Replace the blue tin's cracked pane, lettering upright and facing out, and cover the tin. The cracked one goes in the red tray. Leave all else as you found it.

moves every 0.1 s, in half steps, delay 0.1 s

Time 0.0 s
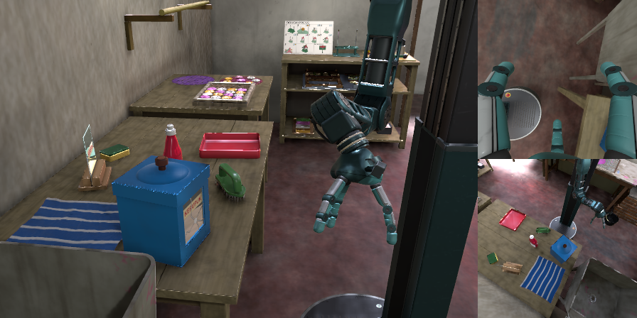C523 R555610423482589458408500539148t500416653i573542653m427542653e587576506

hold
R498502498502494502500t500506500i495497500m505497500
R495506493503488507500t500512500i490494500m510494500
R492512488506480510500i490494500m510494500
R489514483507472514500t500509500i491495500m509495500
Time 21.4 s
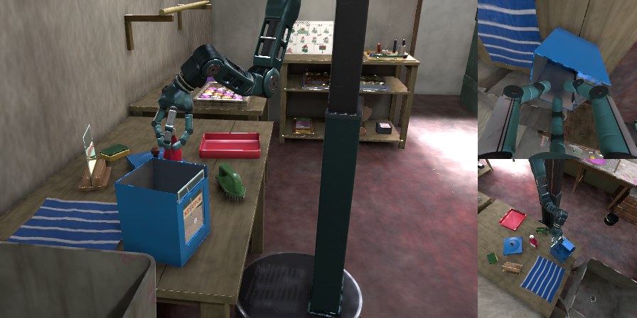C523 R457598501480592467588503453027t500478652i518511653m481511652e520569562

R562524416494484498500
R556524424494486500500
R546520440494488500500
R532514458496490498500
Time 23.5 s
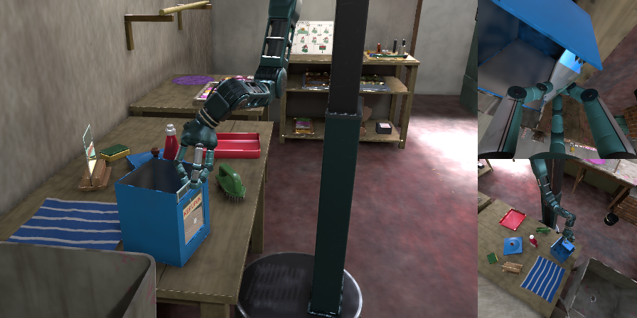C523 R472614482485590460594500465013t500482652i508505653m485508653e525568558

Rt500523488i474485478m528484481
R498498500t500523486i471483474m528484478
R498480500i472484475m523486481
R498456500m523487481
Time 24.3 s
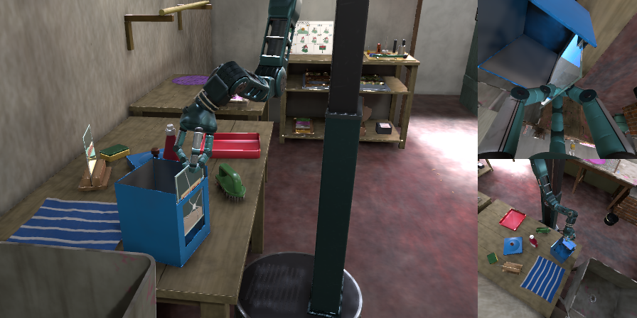C523 R472599482485590460593500465000t500489650i505503651m494503648e523566555

R500418500
R500418500
R500418500
R498420500
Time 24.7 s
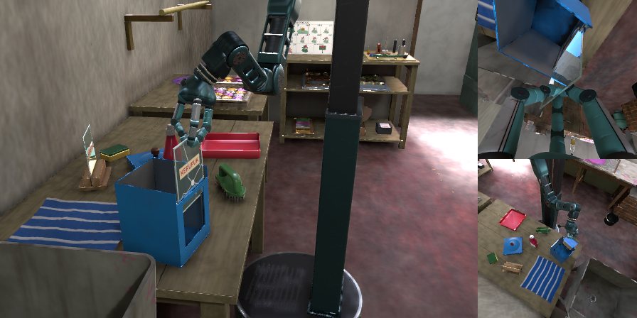C523 R472584482485590460594500465000t500489650i505503651m494503648e521564551

R498426500
R500436500
R500458500
R500480500
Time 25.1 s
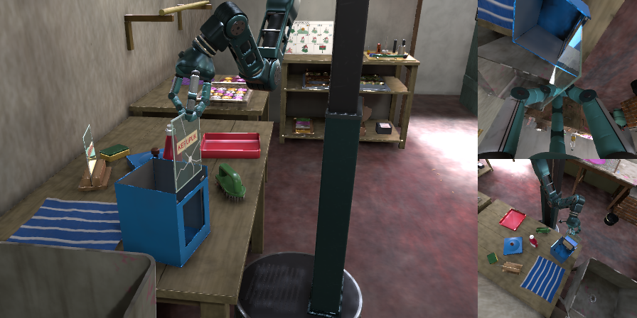C523 R472567482485590460594500465000t500489650i505503651m494503648e518558544

R500494500
hold
hold
R496496526498506502500
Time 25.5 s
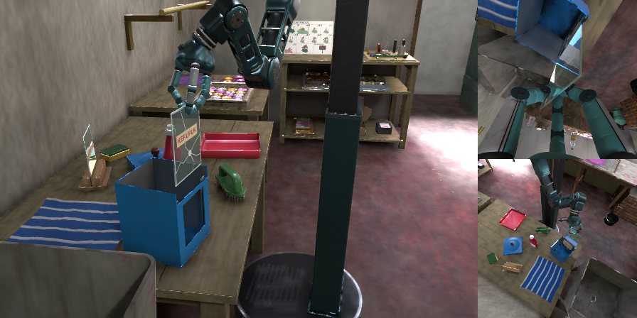C523 R472566482485590460594500465000t500489650i505503651m494503648e518557543

R490492556496512504500
R482488582494516504500
R476488600494520506500
R468490606494524506500
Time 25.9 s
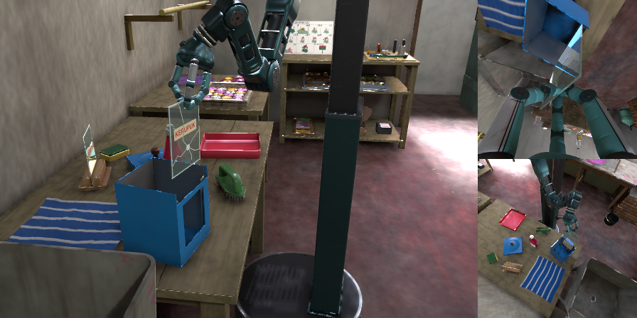C523 R469564494479589459590501456000t500489650i505503651m494503648e518563551

R460492604492526506500
R450494600492528508500
R444498594492530508500
R434500586492532508500
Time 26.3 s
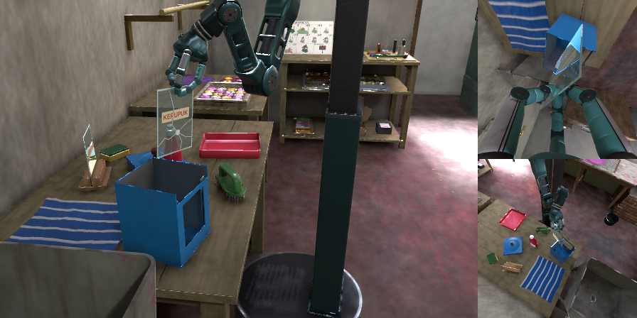C523 R460562514467585459581502441000t500489650i505503651m494503648e517567560

R428500582492534508500
R424500578490534510500
R422502576490536512500
R424504574492536512500
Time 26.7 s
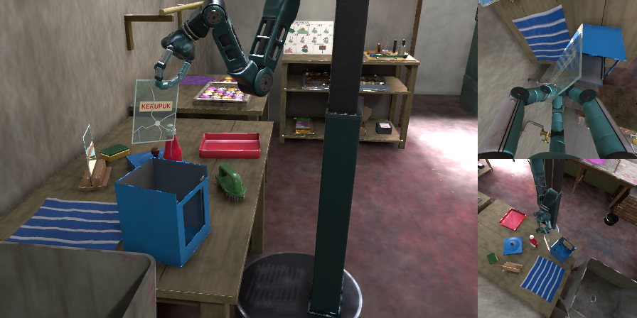C523 R445562532453580462564502423000t500489650i505503651m494503648e513568568

R430504574492536512500
R438508580492538510500
R448512586494538510500
R462516590496538508500
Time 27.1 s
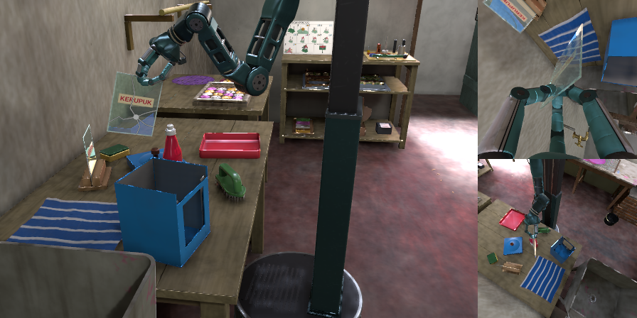C523 R428563551436573474538500407000t500489650i505503651m494503648e510569575

R478520594496538506500
R492524596496538504500
R504528598496540504500
R516530596496540502500
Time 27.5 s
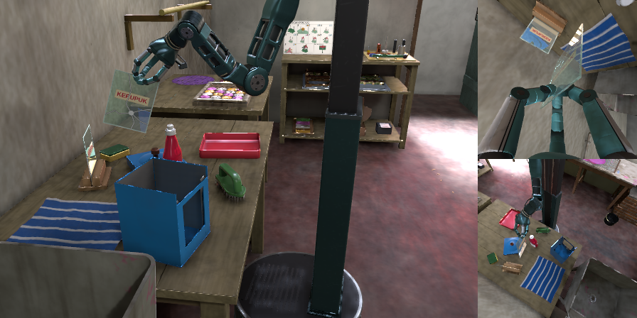C523 R423568572429569491511498401000t500489650i505503651m494503648e513571581

R526532594494538500500
R536534592492538500500
R544536590490538500500
R550536586490538500500
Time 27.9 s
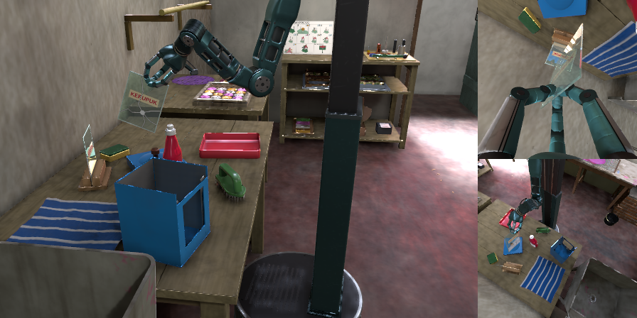C523 R428574591428569506486493401000t500489650i505503651m494503648e517573586

R554536584490538498500
R558536582488536498500
R560536578488536500500
R562536576488538500500
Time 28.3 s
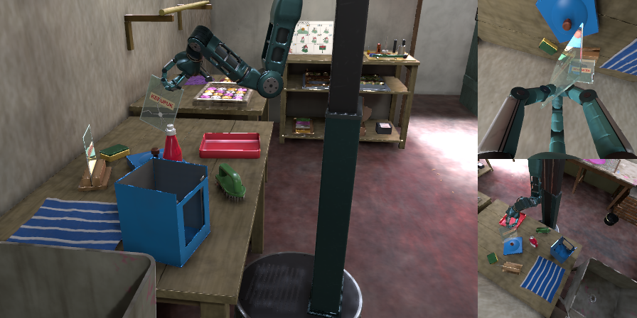C523 R439582609431570519460485410000t500489650i505503651m494503648e526576591

R562536574488536502500
R566536574486536502500
R568536570486536502500
R566536566486536504500
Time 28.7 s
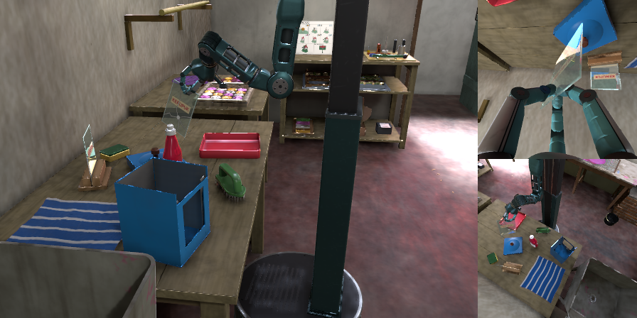C523 R453590626437572530438476425000t500489650i505503651m494503648e536577593

R566536564486536504500
R566536562486536504500
R566538560486536506500
R564540556486536508500
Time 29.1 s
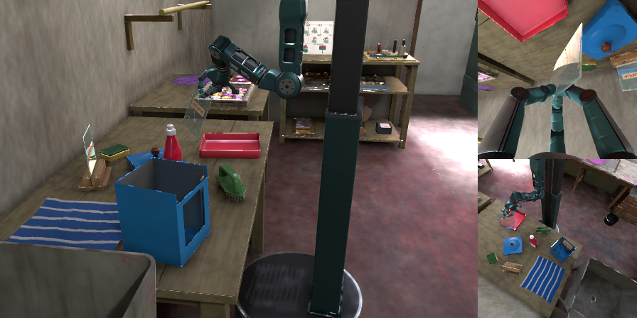C523 R470599642445574538420466451000t500489650i505503651m494503648e545577591

R560542552486536508500
R552546548484534508500i472484475
R546552542484534510500
R534558534484532510500
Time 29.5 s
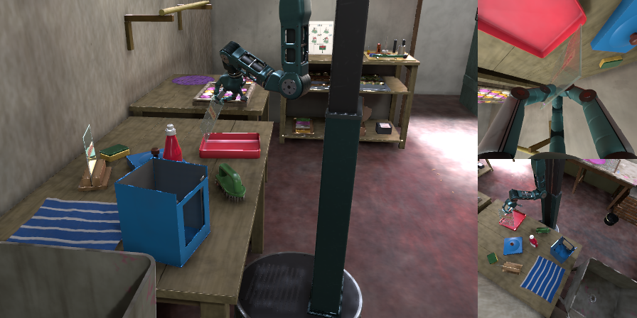C523 R481608652450575543414457473000t500489650i505503651m494503648e547577588

R522562528484530510500
R506558520486526510500
R496548510488518508500
R490536504494508506500
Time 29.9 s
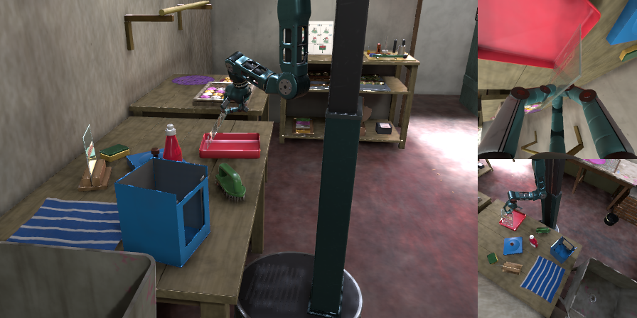C523 R486620658453576544414449498000t500489650i505503651m494503648e546577588

R490524502
R494514498500500500500
hold
R500500500
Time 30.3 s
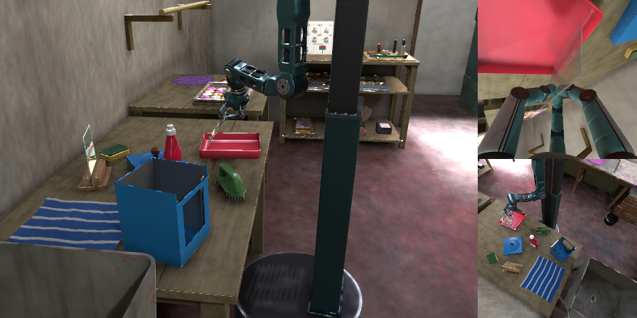C523 R484626659453576544416446503000t500489650i505503651m494503648e544577589

hold
Rt500516491i478487483m518490487
Rt500506497i492495495m507496496
Rt500499500i501500500m499500500
Rt500499500
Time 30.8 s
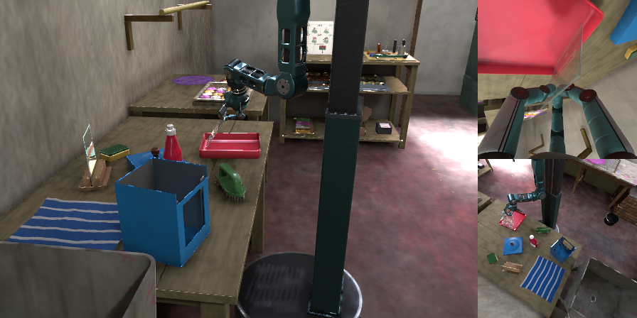C523 R484627659453577544416447503001t500488651i506503651m493504649e544577589

Rt500499499i501501499m499501499
Rt500499499i502501499m498501499
Rm499501500
Rt500499500
Rt500497500i502501500m498501500
R508504500496498498500t500493501i510506501m493504502
